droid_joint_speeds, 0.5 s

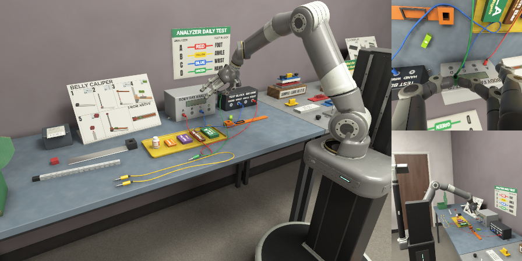R joints 65 26 -25 95 21 44 -116, 164 -678 169, 19 -44 -88, 98 0 21, 6, tips 0 -18 159, 30 95 176, 0 11 160, -30 95 176. Torso joints 664. Base. Camera 933 467 604, -43 -79 -43, -88 48 -1

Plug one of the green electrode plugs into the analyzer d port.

[0.05, 0.08, 0.08, 0.07, 0.14, -0.17, -0.05, 1.00, 0.000, 0.000, 0.000, 0.000, 0.000, 0.000, 0.000, 0.000, 0.000, 0.000, 0.000, 0.000, 0.000, 0.000, 0.000, 0.000]
